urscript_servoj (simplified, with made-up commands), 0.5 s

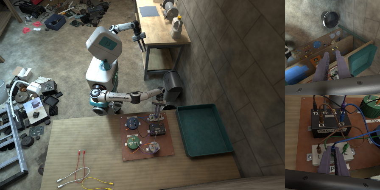R joints 94 -1 -125 50 -93 100 -41, 568 -214 60, 0 -71 -71, -100 1 -1, 11. L joints 75 102 -37 119 -58 87 122, 351 365 321, 45 -36 -82, 89 18 41, 20. Torso joints 375. Base. Camera 440 -818 1411, -2 52 -86, 99 14 6
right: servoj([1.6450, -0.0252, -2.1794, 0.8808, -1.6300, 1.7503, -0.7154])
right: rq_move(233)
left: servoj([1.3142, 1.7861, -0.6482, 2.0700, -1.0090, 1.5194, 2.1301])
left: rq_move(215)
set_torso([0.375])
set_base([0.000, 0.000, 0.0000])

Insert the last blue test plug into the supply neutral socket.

right: servoj([1.6465, -0.0250, -2.1816, 0.8801, -1.6252, 1.7477, -0.7164])
right: rq_move(255)
left: servoj([1.3128, 1.7788, -0.6435, 2.0660, -1.0121, 1.5247, 2.1340])
set_base([0.000, 0.000, 0.0004])
